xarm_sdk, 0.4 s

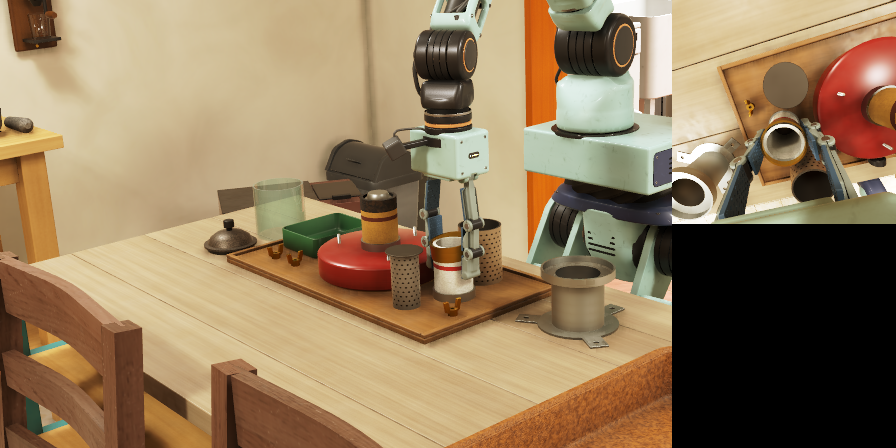R 526 157 64, 1 1 -100, -2 -100 -1, 59. Base. Camera 1494 1187 547, -57 -77 -29, -79 61 -7
arm.set_servo_cartesian([526.0, 156.7, 64.4, -179.7, -0.6, -1.0])
arm.set_gripper_position(361)
base.move(0.0, 0.0, 0.0)

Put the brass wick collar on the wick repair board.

arm.set_servo_cartesian([525.7, 155.8, 44.3, -179.7, -0.3, -1.0])
arm.set_gripper_position(448)
base.move(-0.2, 0.1, 0.0)
